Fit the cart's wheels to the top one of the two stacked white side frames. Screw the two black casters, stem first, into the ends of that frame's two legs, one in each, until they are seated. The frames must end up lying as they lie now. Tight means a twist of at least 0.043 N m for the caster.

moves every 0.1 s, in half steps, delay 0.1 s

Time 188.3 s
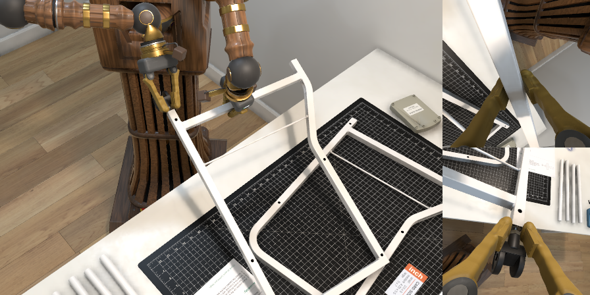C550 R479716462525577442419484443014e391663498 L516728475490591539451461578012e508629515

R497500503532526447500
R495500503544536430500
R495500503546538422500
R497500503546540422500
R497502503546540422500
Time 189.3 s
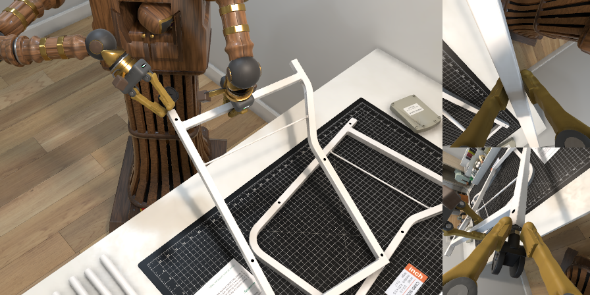C550 R477716462572556460441581505014e365695501 L516728475490591540451461578012e508629515

R499504508546538422500e495646547
R501502509546538422500
R503502509546538422500
R505502510546538422500
R504502508542536428516
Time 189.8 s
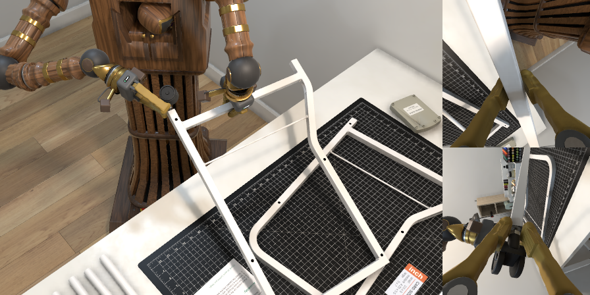C550 R477717462583524449503589546014e364728513 L516727475491591540451461578012e508629515

R504500508529524450500
R503498505514512475500
hold
hold
hold
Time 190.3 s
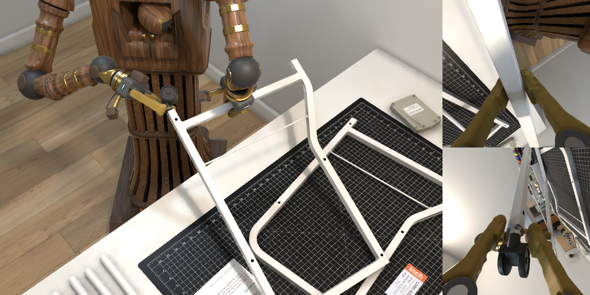C550 R477718462579507439540570559030e373749525 L516727475490591540451461578012e508629515

R504498506481484532500
R504496506463468564500
R501494503450458585500
R496494501448456590500
R497494501448456590500e479308422
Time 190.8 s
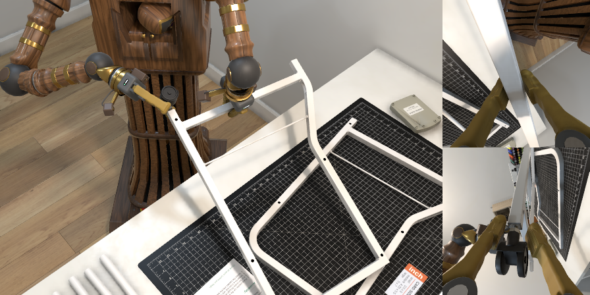C550 R478718463583521448509587549030e365732514 L516727475490591540451461578012e508629515

R497492501448456590500
R501494503448454590500
R503492505448454590500
R503494505448454590500e565374468
R502494507448456590500
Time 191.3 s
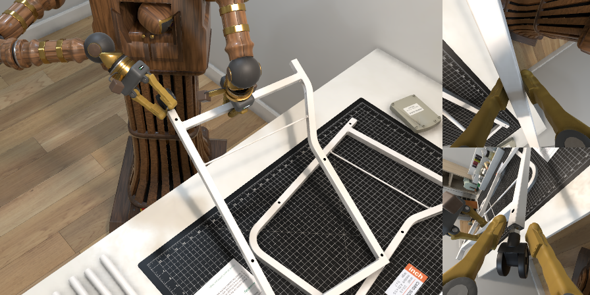C550 R478717462571557459438579502030e365693500 L516727475490591539451461578012e508629515

R504496508448456590500
R504496508448456590500
R504496506448456590500
R504498506450458585500
R503498505466470558500
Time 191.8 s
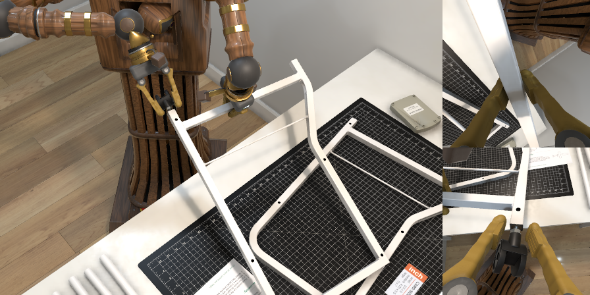C550 R479716462538578450412514455030e383668497 L516728475490591539451461578012e508629515

Re530496497
R499498504496496507500
hold
hold
hold
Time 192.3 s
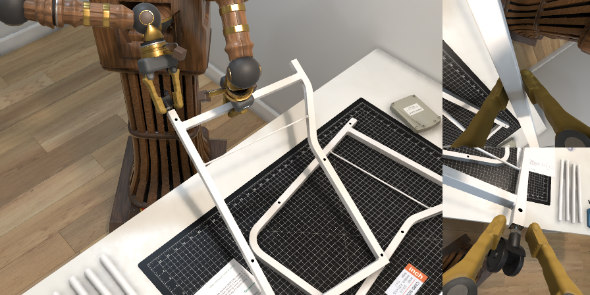C550 R479716463525577442419484443030e391661498 L516728475490591539451461578012e508629515

R501498504e496544486
Re492574479
Re493596475
Re501602477
Re504600482
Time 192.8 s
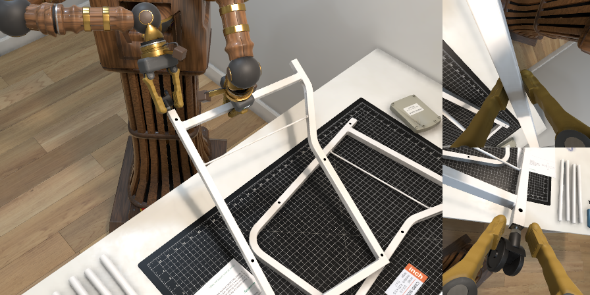C550 R479716463526577442419484443030e391670496 L516728475490591539451461578012e508629515

Re508586488
hold
hold
hold
hold
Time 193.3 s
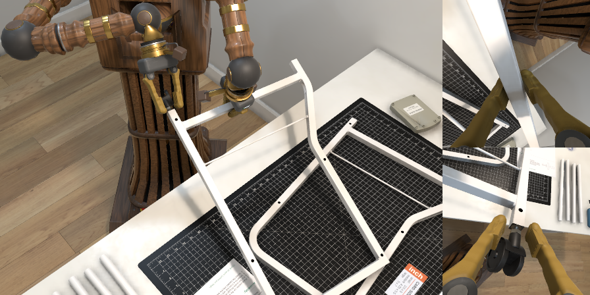C550 R479716463525578442419484443030e392683493 L516727475490591539451461578012e508628515

R501498504499500502492
R499496504499500502479
hold
hold
hold
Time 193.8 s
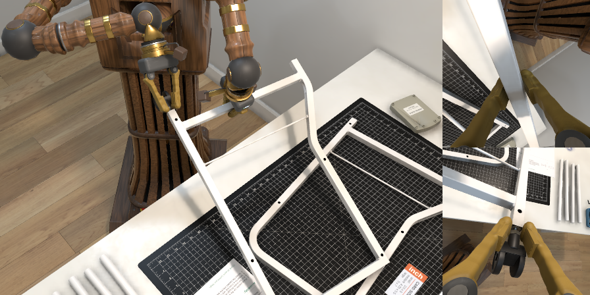C550 R479716462525578442419483444014e392683493 L516728475490591540451461578012e508628515

R499498504504502495500
R499498504517514472494
R497498503532528447500
R495500503542536429500
R495500503546538422500
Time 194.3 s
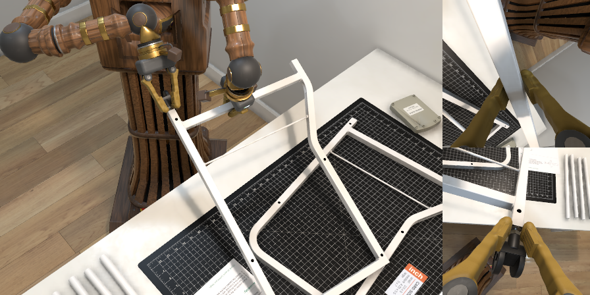C550 R479716462532578447414500449014e389687493 L516728475490591540451461578012e508628515

R497500503546540422500e440606523
R497500503546540422500
R497502503546540422500
R498502506546540422500
R498502506546540422500
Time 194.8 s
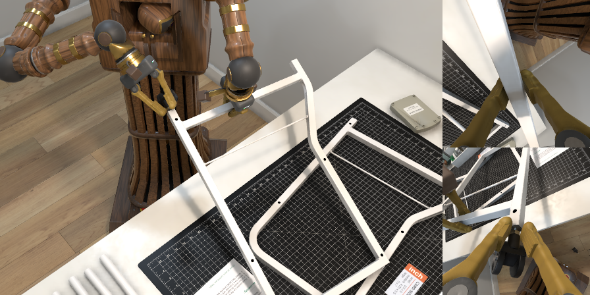C550 R478716462563566459424564487014e376708499 L516728475490591540451461578012e508629515

R500502506548540423500e484616556
R500502506549540421500
R500502506547540421500e498604565
R502502507546540422500e502592566
R501502509546538422500e516588568
